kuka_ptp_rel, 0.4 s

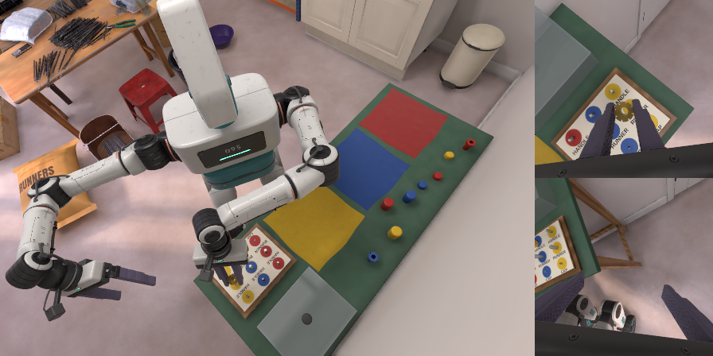R joints 111 85 -87 101 -67 95 -153, 410 -397 910, 20 35 -92, -6 -93 -37, 128. L joints 110 -5 -90 77 -89 86 -112, 481 -121 890, 33 -7 -94, -25 -97 -1, 29. Torso joints 186. Base. Camera 624 16 1702, -45 6 -89, 32 94 -10

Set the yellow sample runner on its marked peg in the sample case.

R: PTP_REL {A1 -0.03, A2 0.12, A3 -0.02, A4 -0.03, A5 0.02, A6 -0.03, A7 -0.15}
L: PTP_REL {A1 -2.05, A2 -1.89, A3 -1.86, A4 -0.30, A5 -1.78, A6 -2.00, A7 1.63}
L: GRIP(22.5)
